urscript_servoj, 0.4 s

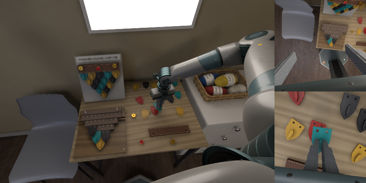R joints 84 53 -120 111 -109 59 -112, 502 -328 75, 0 0 -100, -7 -100 0, 9. L joints 143 20 -124 71 -42 98 -141, 610 168 691, 0 0 -100, 0 -100 0, 128. Torso joints 829. Base. Head -21 50. Camera 127 -30 769, 60 -23 -77, -37 -93 0
servoj([1.4635, 0.9307, -2.1010, 1.9387, -1.8965, 1.0326, -1.9491]) # right
rq_move(237) # right
servoj([2.4886, 0.3496, -2.1629, 1.2347, -0.7256, 1.7097, -2.4603]) # left
rq_move(0) # left
set_torso([0.829])
set_base([0.000, 0.000, 0.0000])
set_head([-0.3751, 0.8729])

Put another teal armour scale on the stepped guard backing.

servoj([1.4268, 0.7031, -2.0342, 1.9810, -1.9294, 1.1216, -1.6135]) # right
rq_move(255) # right
servoj([2.4898, 0.3495, -2.1625, 1.2350, -0.7250, 1.7103, -2.4597]) # left
set_base([0.000, 0.000, -0.0001])
